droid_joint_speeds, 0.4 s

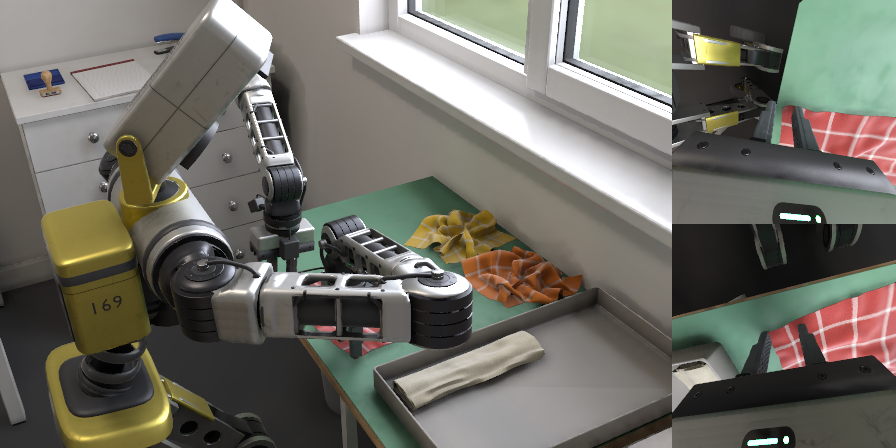R joints 92 39 -102 131 -95 81 -88, 300 -110 21, 0 1 -100, 0 100 1, 38. L joints 117 29 -125 134 100 -59 4, 263 102 27, -10 0 -99, 99 0 -10, 24. Torso joints 297. Base. Camera -143 -1078 875, 35 79 -50, 90 -43 -5

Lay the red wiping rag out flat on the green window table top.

[0.12, 0.02, 0.13, -0.02, 0.21, 0.09, -0.06, 0.65, 0.18, 0.14, 0.09, 0.04, 0.08, -0.13, -0.09, 0.73, 0.000, 0.000, 0.000, 0.000]
